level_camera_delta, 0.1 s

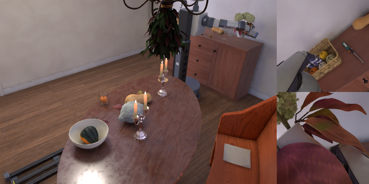R 1355 904 2941, -71 23 66, 68 1 73, 96, tips 14 -12 122, 20 107 124, 4 100 126, -14 98 122, -28 98 106. L 650 682 3403, 0 100 0, -79 0 -61, 96, tips 15 12 123, 21 -106 124, 4 -106 125, -13 -107 122, -28 -104 102. Base. Camera 1045, 0 53 85, 100 0 0

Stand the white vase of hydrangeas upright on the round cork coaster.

R500498500500500500490t501533503i500476506m501483500r501494501l500500500 L499500500500500500500 B499500494
